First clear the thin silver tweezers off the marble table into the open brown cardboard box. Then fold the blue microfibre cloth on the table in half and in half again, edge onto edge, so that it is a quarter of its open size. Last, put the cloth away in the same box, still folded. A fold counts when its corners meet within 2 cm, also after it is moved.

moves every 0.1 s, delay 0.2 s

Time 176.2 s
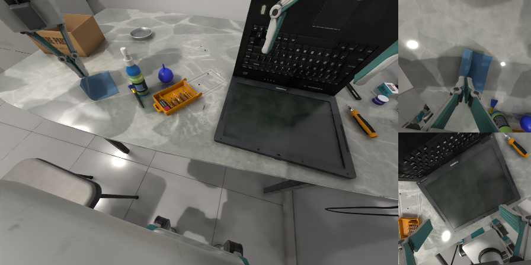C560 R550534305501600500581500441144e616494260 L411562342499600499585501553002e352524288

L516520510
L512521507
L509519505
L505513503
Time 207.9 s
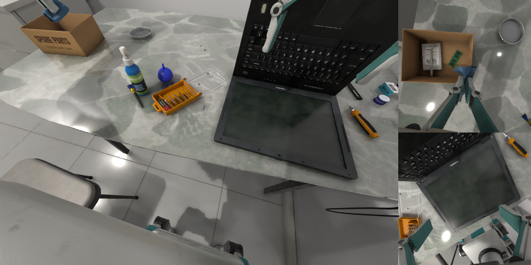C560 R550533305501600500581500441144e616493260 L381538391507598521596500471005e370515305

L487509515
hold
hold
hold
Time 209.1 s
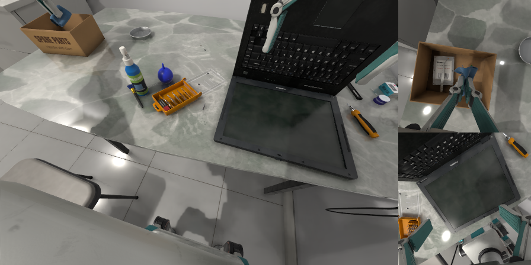C560 R550533305501600500581500441144e616493260 L370548405505597525598500480005e380514311

L499541499
L500534500
L501526500
L500520500500500499515
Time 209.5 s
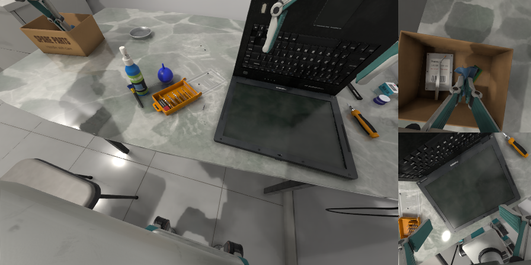C560 R550533305501600500581500441144e616493260 L370563406505597525598500480005e375524309

L501512500
L502505500500500500531e497498496
L503500499e498497498
L503499499500500500527
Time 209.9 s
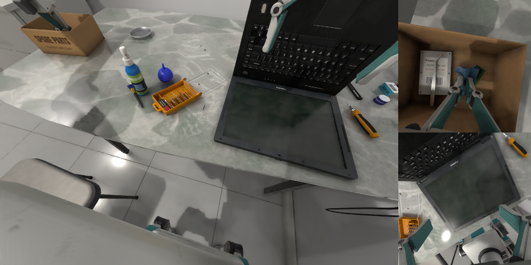C560 R550533305501600500581500441144e616493260 L370569406505597525598500480007e373528308

L503500499
L503499500
L503499500
hold
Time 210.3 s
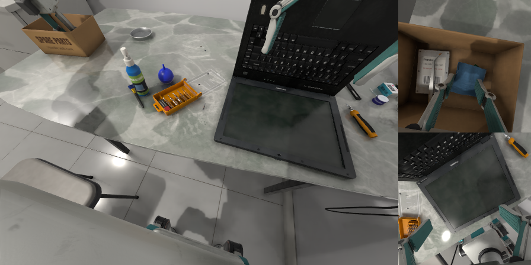C560 R550534306501600500581500441144e617494260 L371570406505597525598500480050e372528308

hold
hold
L500493500
L500483500
L500468500
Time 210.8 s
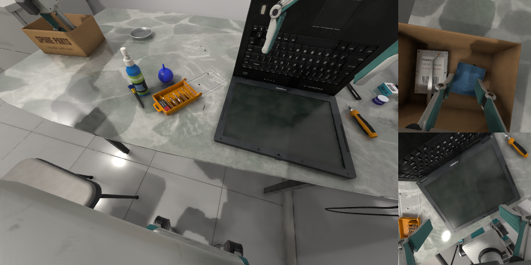C560 R550534305501600500581500441144e617494260 L372570406505597525598500480050e372528308

L501458499500500500511
L502449496499500501500
L503446491497500501530
L505446485496500501500
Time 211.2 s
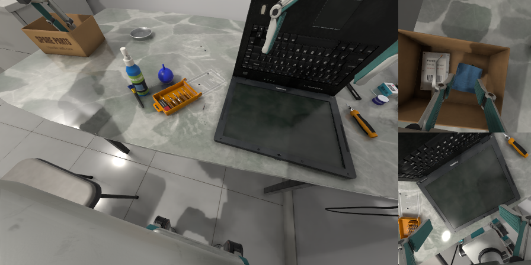C560 R550534305501600500581500441144e617494260 L372563406506597525598499480050e374524309

L505451481495500501516
L505462482495500502500
L504473486
L503485492497500501500
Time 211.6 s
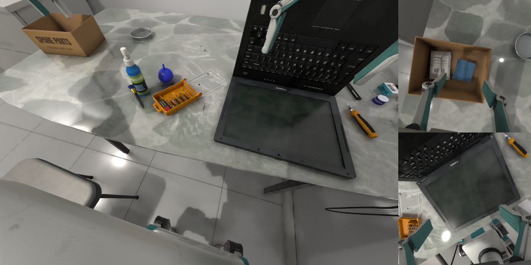C560 R550534305501600500581500441144e616494260 L373543401505597522598499480090e379514311

hold
hold
hold
hold
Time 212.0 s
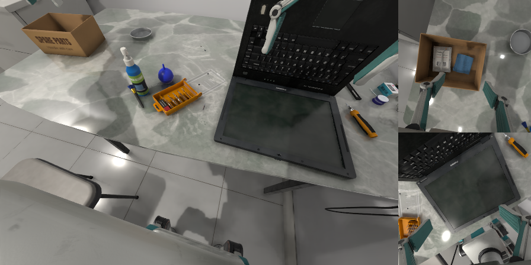C560 R550534305501600500581500441144e617494260 L374536398503598518598500480090e381509311

hold
hold
hold
hold
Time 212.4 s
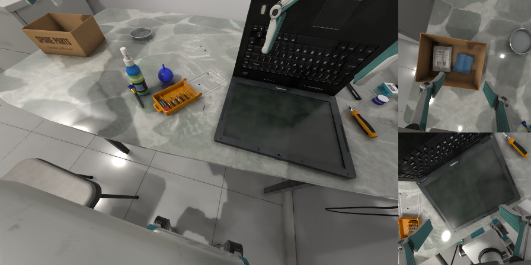C560 R550534305501600500581500441144e617494260 L374536398504598518598500480090e382509311

hold
hold
hold
hold
